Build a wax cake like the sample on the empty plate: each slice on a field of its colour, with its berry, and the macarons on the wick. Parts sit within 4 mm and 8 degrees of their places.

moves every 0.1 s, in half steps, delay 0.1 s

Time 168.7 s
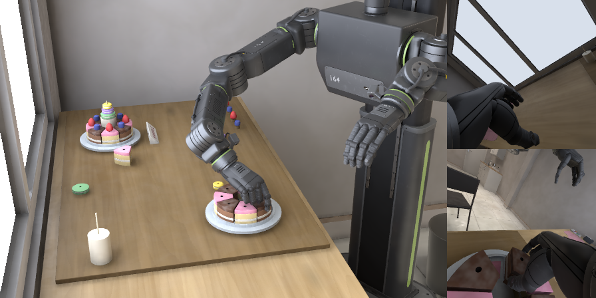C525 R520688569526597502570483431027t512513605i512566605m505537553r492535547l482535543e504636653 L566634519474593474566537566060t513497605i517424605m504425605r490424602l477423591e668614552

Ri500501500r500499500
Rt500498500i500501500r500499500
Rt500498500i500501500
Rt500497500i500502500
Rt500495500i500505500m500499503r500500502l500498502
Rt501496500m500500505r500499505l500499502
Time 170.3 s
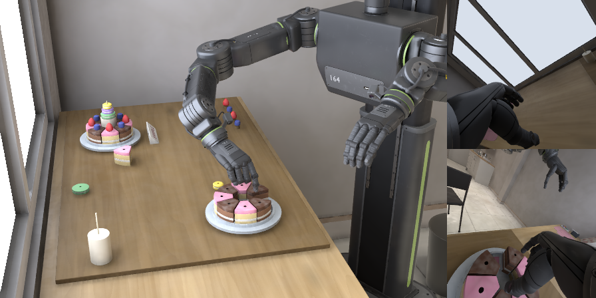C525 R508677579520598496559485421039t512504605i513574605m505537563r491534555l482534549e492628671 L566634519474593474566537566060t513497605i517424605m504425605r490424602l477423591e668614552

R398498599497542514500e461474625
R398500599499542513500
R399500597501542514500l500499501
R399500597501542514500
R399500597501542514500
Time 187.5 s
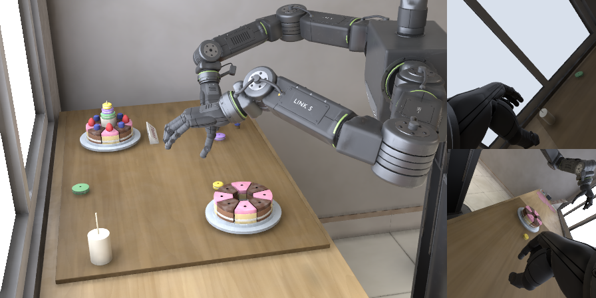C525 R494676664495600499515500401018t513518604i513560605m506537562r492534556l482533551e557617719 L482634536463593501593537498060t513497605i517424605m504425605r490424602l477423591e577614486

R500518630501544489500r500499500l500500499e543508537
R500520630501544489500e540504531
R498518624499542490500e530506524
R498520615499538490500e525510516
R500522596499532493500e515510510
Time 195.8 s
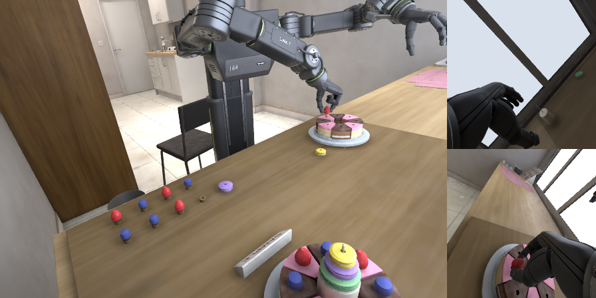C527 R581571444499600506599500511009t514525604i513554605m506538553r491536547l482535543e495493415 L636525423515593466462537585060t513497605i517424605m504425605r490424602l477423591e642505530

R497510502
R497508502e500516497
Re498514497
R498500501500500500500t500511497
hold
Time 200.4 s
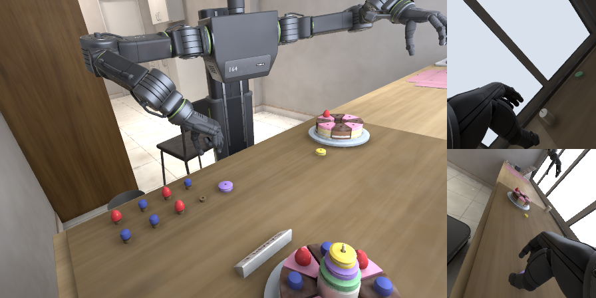C527 R480570383500600507599499511019t513517604i513561605m506537562r492534556l482533550e412507431 L636525423515593466462537585060t513497605i517424605m504425605r490424602l477423591e642505530

R432528461
R458528476
R478524487
hold
hold
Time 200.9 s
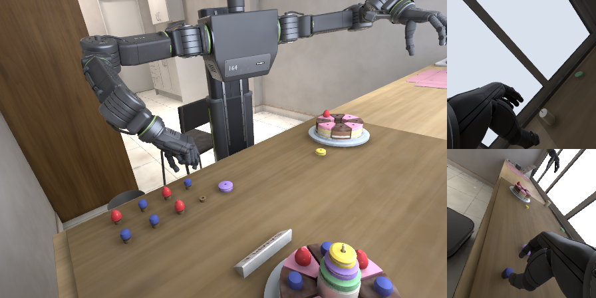C527 R468576376499600507599500511019t513517604i513561605m506537562r492534556l482533550e413509430 L636525423515593466462537585060t513497605i517424605m504425605r490424602l477423591e642505530

R498500501500500500500
hold
hold
R501512502500498500500
R501526502
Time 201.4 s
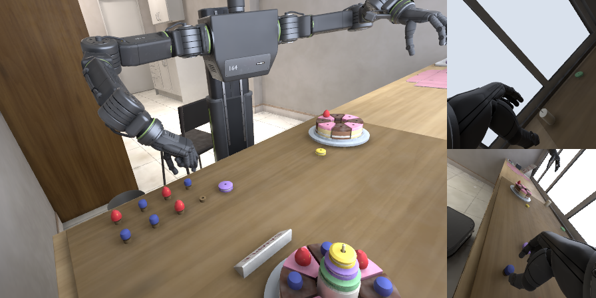C527 R468576376499600507599500511019t513517604i513561605m506537562r492534556l482533550e413509430 L636525423515593466462537585060t513497605i517424605m504425605r490424602l477423591e642505530

R501538502
R500538500
R498530501
R500518503t500502500i500498500
R500510503t500508500i500492500
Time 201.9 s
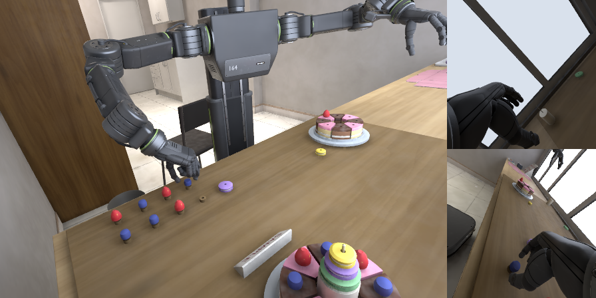C527 R468583376499600507599500512019t513517604i513561605m506537562r492534556l482533550e415511428 L636525423515593466462537585060t513497605i517424605m504425605r490424602l477423591e642505530

Rt500511500i500489500
Rt500510500i501489500
Rt500502500i500497499
Rt501505498i501494497m500500499r500500498l501500499
Rt501510497i502490496m500500497l501500498
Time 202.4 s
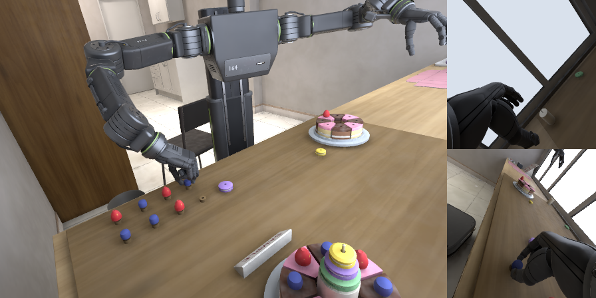C527 R468584376499600507599500511008t512524605i513553605m506537562r492534556l482533550e415512428 L636525423515593466462537585060t513497605i517424605m504425605r490424602l477423591e642505530

Rt501511497r500500497
Rt501511497m500500497l501500498
Rm500500497r500500498l500500498
Ri501490497r500500498
Rm500500497r500500498l500500498
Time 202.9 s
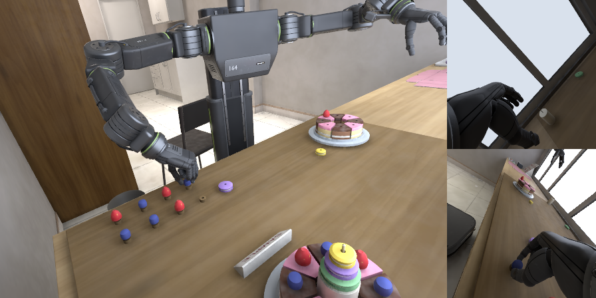C527 R468584376499600507599500511007t513525604i514552605m506537558r492533552l482533547e415512428 L636525423515593466462537585060t513497605i517424605m504425605r490424602l477423591e642505530

hold
Rt501511497m500500498r500500498l500501498
R501500502m500500498r500500498
R502500503
hold
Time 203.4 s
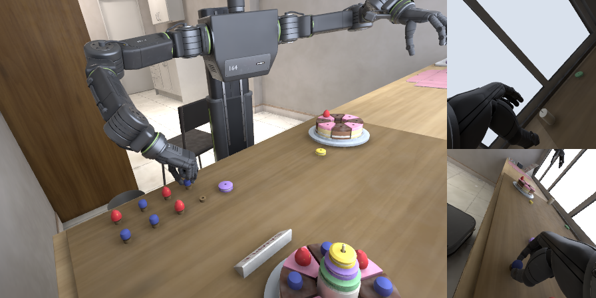C527 R468584376499600507599500511007t513525604i513552605m506537554r492533549l482534544e415512428 L636525423515593466462537585060t513497605i517424605m504425605r490424602l477423591e642505530

Rm500501498r500501499l500501499
hold
hold
R501480502
R508462504r500501499
R533450515500496500500
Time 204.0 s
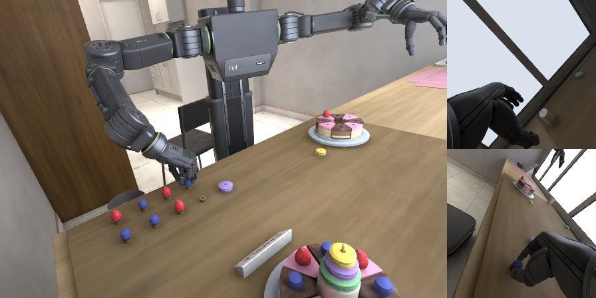C527 R468583376499600507599500512007t513525604i513552605m506538552r492534548l482535543e414511429 L636525423515593466462537585060t513497605i517424605m504425605r490424602l477423591e642505530

R564450527500492500500e509478489
R596460539500488500500e522478476
R617468545500484500500
R628478550500484500500i501491497r499501499
R631480550502482499500
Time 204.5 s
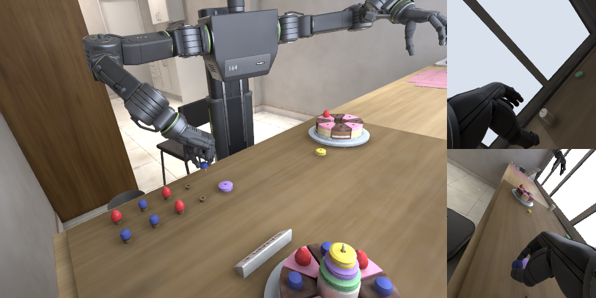C527 R486574383498600507598501519007t513525604i513552605m506538552r492535547l482535543e419507424 L636525423515593466462537585060t513497605i517424605m504425605r490424602l477423591e642505530

R631482553502484499500e564488456
R631482553500482497500e573484454 Le498494501
R631482553499484498500
R629482552499484498500
R629480552500484500500e595490460
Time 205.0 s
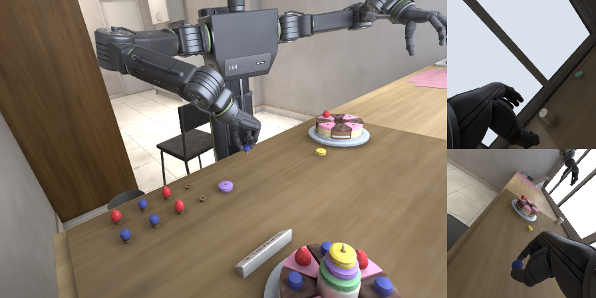C527 R514571393497600507595501531007t513525604i513552605m506538552r491536547l482535543e435504415 L636525423515593466462537585060t513497605i517424605m504425605r490424602l477423591e642504530

R629480552502482499500e603486464
R629480552500482497500
R629482552500482497500
R629482552499484498500e619500483
R629482552499484498500e625496491
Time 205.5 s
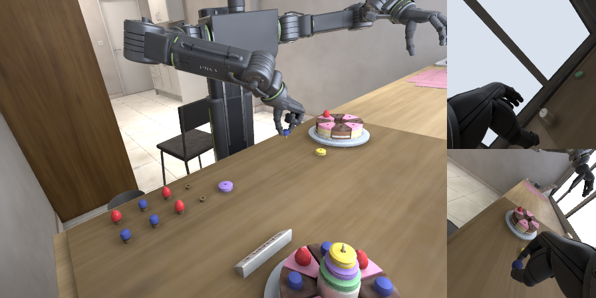C527 R542567404496600507590500543007t513525604i513552605m506538552r491536547l482535543e458502408 L636525423515593466462537585060t513497605i517424605m504425605r490424602l477423591e642504530

R629480552499484498500e630498499
R629480552499484498500e628504508
R625484550500484497500e626510517
R616492547500486497500e624518523
R597504538499488498500e604520528
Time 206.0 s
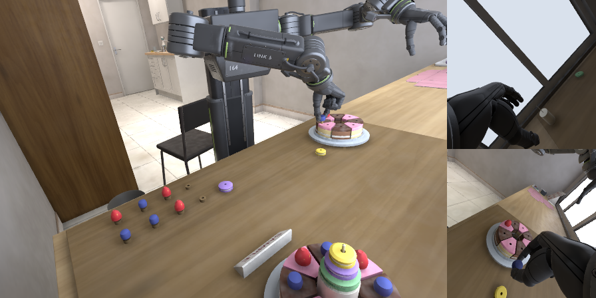C527 R571563415496600506584500554007t513525604i513552605m506538552r491536547l482535543e486503410 L636525423515593466462537585060t513497605i517424605m504425605r490424602l477423591e642504530

R577518531499490498500e584530527
R549524519e557528520
R523524511e531522512
R505516504
hold
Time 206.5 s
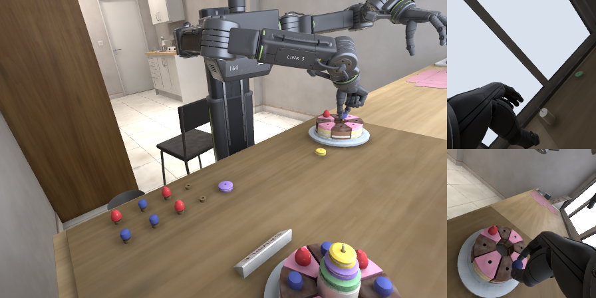C527 R584567420495600506581500559007t513525604i513552605m506538552r491536547l482535543e498507414 L636525423515593466462537585060t513497605i517424605m504425605r490424602l477423591e642504530

hold
hold
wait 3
R494496499
hold
hold
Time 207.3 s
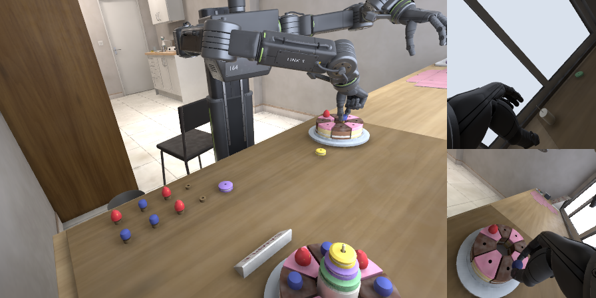C527 R584568420496600506581500559007t513525604i513552605m506538552r491536547l482535543e497507414 L636525423515593466462537585060t513497605i517424605m504425605r490424602l477423591e642504530

hold
hold
R497502502
R496506505500498500500
R496510508t502512496
R496510508
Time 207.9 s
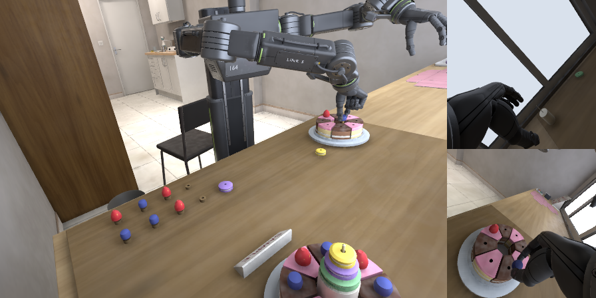C527 R584569420496600506580500559007t513525604i513552605m506538552r491536547l482535543e497508414 L636525423515593466462537585060t513497605i517424605m504425605r490424602l477423591e642504530

R496510508
R495510506
R496512505
R497510502
R498510501
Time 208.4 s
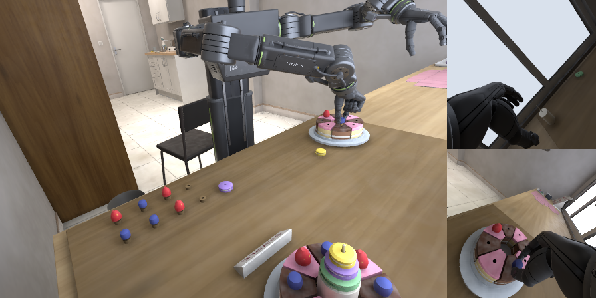C527 R583571421496600506580500559007t514526604i513553605m506538552r491536547l482535543e497509414 L636525423515593466462537585060t513497605i517424605m504425605r490424602l477423591e642504530

R498498501
hold
Rt500510497
hold
hold
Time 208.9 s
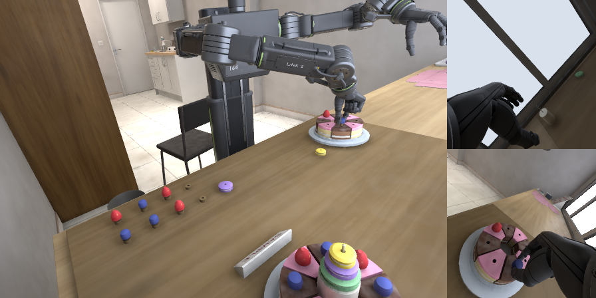C527 R584571421496600506580500560007t513526604i513553605m506538552r491536547l482535543e497509414 L636525423515593466462537585060t513497605i517424605m504425605r490424602l477423591e642504530

hold
R496494501
R497490500
R499484496
R501484492
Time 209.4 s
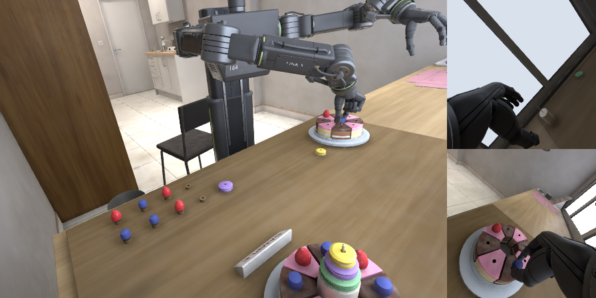C527 R584570421496600506580500559007t513526604i513553605m506538552r491536547l482535543e497509414 L636525423515593466462537585060t513497605i517424605m504425605r490424602l477423591e642504530

R501488492
hold
hold
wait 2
R495500504
R494504505
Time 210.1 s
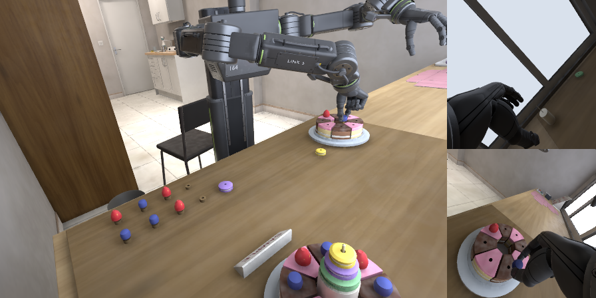C527 R584568420496600506580500560007t513526604i513553605m506538552r491536547l482535543e498509414 L636525423515593466462537585060t513497605i517424605m504425605r490424602l477423591e642504530

R492506506499502498500
R491508509
R491510509
R495510506
R497510502
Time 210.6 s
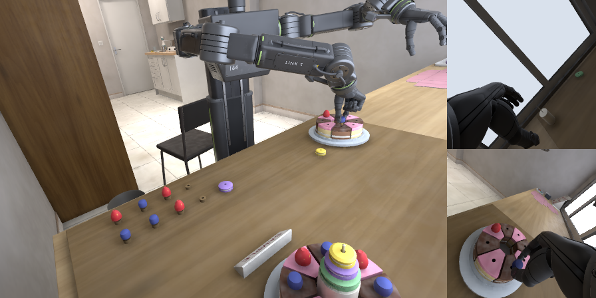C527 R583570421496600505581500559007t513526604i513553605m506538552r491536547l482535543e496509413 L636525423515593466462537585060t513497605i517424605m504425605r490424602l477423591e642504530

R497508502
R497508502
hold
hold
hold
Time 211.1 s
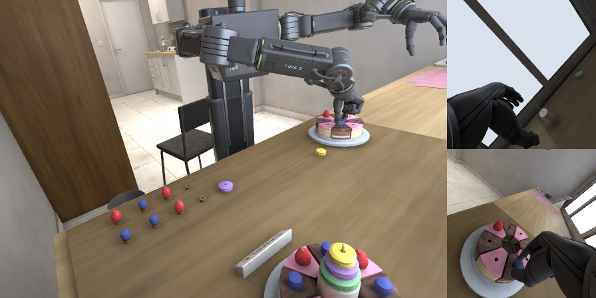C527 R583572421496600505581500559007t513526604i513553605m506538552r491536547l482535543e496510414 L636525423515593466462537585060t513497605i517424605m504425605r490424602l477423591e642504530

hold
R498502501
R498504501
R498506501
R496506501t500508498i501492498
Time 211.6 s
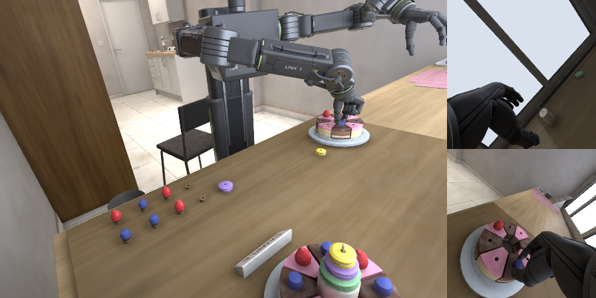C527 R583573421496600505581500559007t513526604i513553605m506538552r491536547l482535543e496511414 L636525423515593466462537585060t513497605i517424605m504425605r490424602l477423591e642504530

Rt500503499i501497499
Rt500499500i500501500
Ri500501500
R498500501t500498500i500502500
Rt500497500i500502500
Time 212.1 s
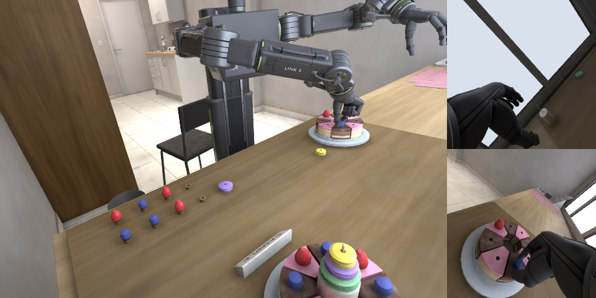C527 R583574421496600505581500559010t513524604i513555605m506538552r491536547l482535543e496511414 L636525423515593466462537585060t513497605i517424605m504425605r490424602l477423591e642504530

Rt500497500i500503500
Rt500497500m500499502r500500501l500500501
Rt500497500i500502500m500498506r500498505l501498504
Ri500502500r500499504l500499503
R498496501m499499506r501498504l501498504
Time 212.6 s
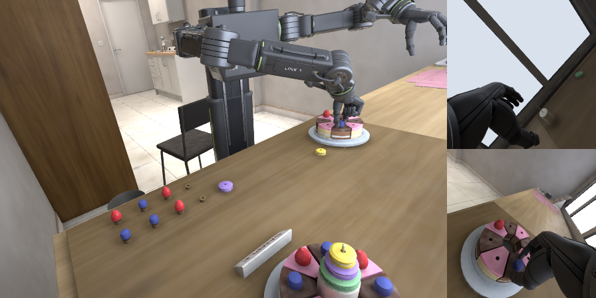C527 R583574421496600505581500559015t513520604i513559605m506536557r491534550l482534546e496511414 L636525423515593466462537585060t513497605i517424605m504425605r490424602l477423591e642504530

R497480502t500499501m499500505r500500504l500499503
R492462499l501499503
R471448487500506500500e472462488 Le500500497
R446446470500514500500t500498500i500502500r500500502e446454480
R416462453500522500500l500500501e410460475
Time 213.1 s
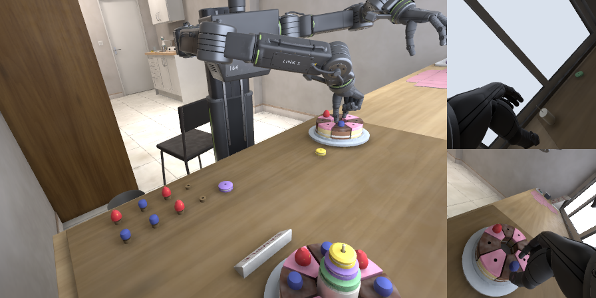C527 R580566419496600505583500556017t513519605i513560605m505536562r491534554l482533549e492505412 L636525423515593466462537585060t513497605i517424605m504425605r490424602l477423591e642504530

R392482440500528500500e390476474
R379498433501530502500e381484480
R375504430501530502500e380488489
R375506430501530502500e382492497
R375508430500530500500e386496504
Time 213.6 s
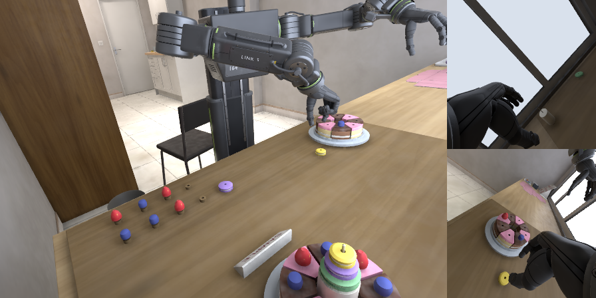C527 R558565406498600506592500539019t512517604i513562605m505536562r492534555l482533550e471501408 L636525423515593466462537585060t513497605i517424605m504425605r490424602l477423591e642504530

R376508429500532500500e389498511
R376508429501532502500e394502518
R376508429501532502500e402506522
R376508429501530502500e406510527
R376508432500530500500e417506529
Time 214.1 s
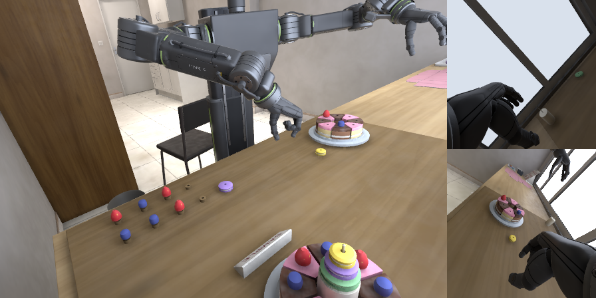C527 R529567389499600507599500514019t512517604i513562605m505536562r492534555l482533550e443501412 L636525423515593466462537585060t513497605i517424605m504425605r490424602l477423591e642504530

R376508432498530501500
R378508431498532501500
R378508431500532503500
R378508431501532502500e445512530
R378508431500530500500e456512525
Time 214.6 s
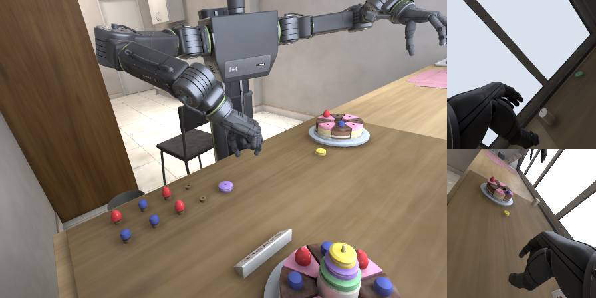C527 R502569374501600507600500491019t512517604i513562605m505536562r492534555l482533550e427504419 L636525423515593466462537585060t513497605i517424605m504425605r490424602l477423591e642505530

R378508431500530500500e460510527
R378510431498530501500e470514520
R382510433498530501500e477512517
R387508437498530501500e484512509
R407516447498524501500e495512504
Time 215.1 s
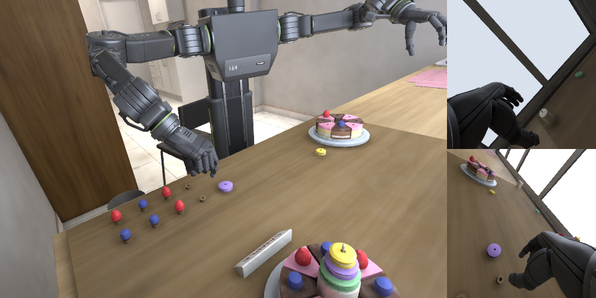C527 R477571359503600507595500469019t512517604i513562605m505536562r492534555l482533550e420506424 L636525423515593466462537585060t513497605i517424605m504425605r490424602l477423591e642504530

R426522460500520500500
R455526476
R476524488498506501500
R489516495
R497506500498502501500
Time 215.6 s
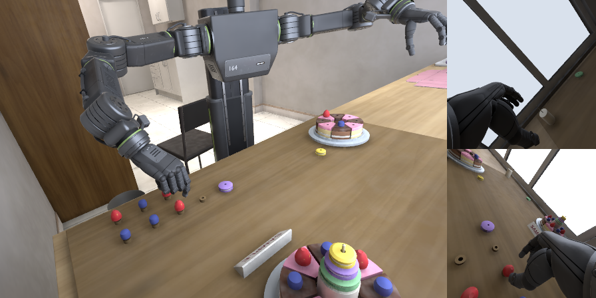C527 R466576353503600506592500460019t512517604i513562605m505536562r492534555l482533550e420509424 L636525423515593466462537585060t513497605i517424605m504425605r490424602l477423591e642504530

hold
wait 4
R502498503
hold
hold
hold
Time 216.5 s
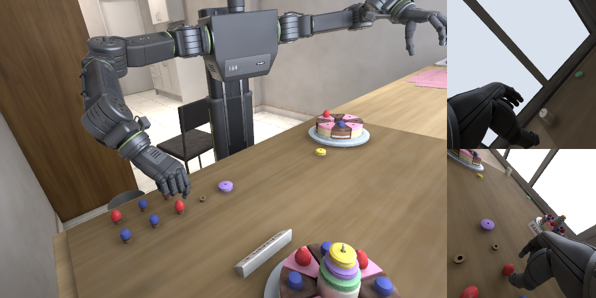C527 R467576353503600506592500460019t512517604i513562605m505536562r492534555l482533550e420509424 L636525423515593466462537585060t513497605i517424605m504425605r490424602l477423591e642504530

R501512504
R501526504
R501538504501500502500
R500540503
R501530502
